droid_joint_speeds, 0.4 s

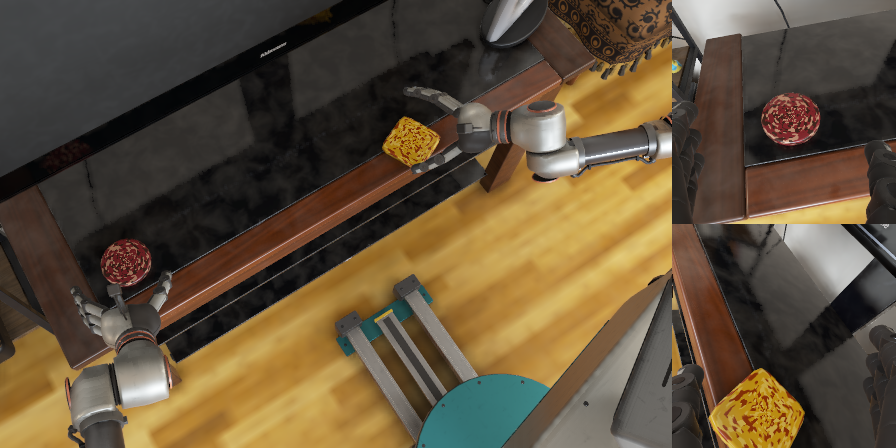R joints 23 66 -53 124 7 -24 108, 594 -258 763, 77 49 -40, 63 -55 55, 126, tips 0 -75 145, 23 74 147, 0 74 147, -23 74 147. L joints 84 58 -99 83 -106 22 -83, 745 339 769, 78 -26 -58, -41 -90 -16, 126, tips 0 76 145, 23 -74 147, 0 -74 147, -23 -74 147. Torso joints 511. Base. Camera 259 308 1891, 26 -26 -93, -71 -70 0

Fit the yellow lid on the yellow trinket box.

[-0.64, -0.37, 0.55, -0.02, -0.61, -0.21, 0.68, 0.00, 0.000, 0.000, 0.000, 0.000, 0.000, 0.000, 0.000, 0.000, 0.000, 0.000, 0.000, 0.000, 0.00, -0.12, -0.38, -0.24, 0.16, -0.78, -0.14, 0.00, 0.000, 0.000, 0.000, 0.000, 0.000, 0.000, 0.000, 0.000, 0.000, 0.000, 0.000, 0.000, 0.001, 0.000, 0.000, 0.000]
